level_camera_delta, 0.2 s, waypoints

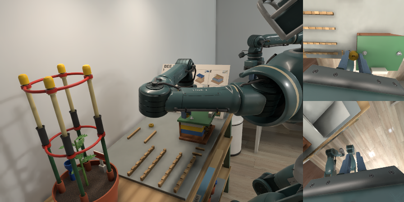R 499 372 1059, -1 100 -1, 79 1 61, 18. L 109 402 814, -1 100 0, 67 0 74, 28. Base. Camera 566, -4 37 93, 99 11 0

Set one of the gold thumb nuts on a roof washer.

R500500500 L508496508501455500473 B500500500
